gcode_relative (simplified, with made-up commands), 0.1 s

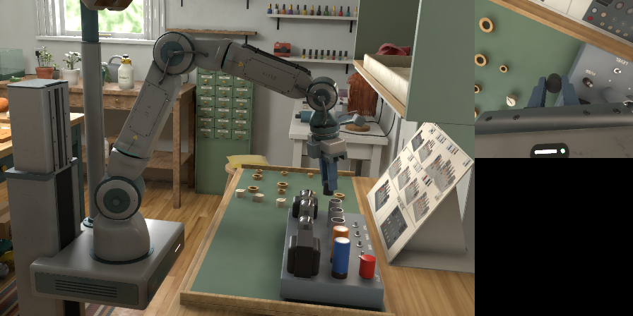R 581 50 111, 16 8 -98, 48 -88 0, 24. Base. Camera 545 -1118 496, -16 95 -28, 98 17 4

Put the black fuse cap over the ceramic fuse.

G91 G1 X5.0 Y-18.6 Z3.4 A0.1 B0.2 C4.1 S0.0
